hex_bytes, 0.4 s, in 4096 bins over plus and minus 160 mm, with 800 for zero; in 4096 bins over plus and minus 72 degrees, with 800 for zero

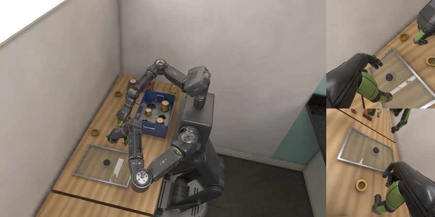R -145 1212 1128, 1 100 1, -55 1 -83, 30, tips 16 16 107, 16 79 108, 6 43 74, -10 40 66, -22 39 59. L -160 1140 926, 1 100 0, 96 -1 -30, 76, tips 15 -1 124, 24 -92 125, 7 -92 125, -10 -40 66, -22 -39 59. Base. Camera 1348, 6 68 73, 100 -9 0

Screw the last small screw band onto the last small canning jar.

89289992780B7FD513AD780080080080080080080080080080080080080080080080080080080080080035A800800800800800800800800800800800800800800800800800800
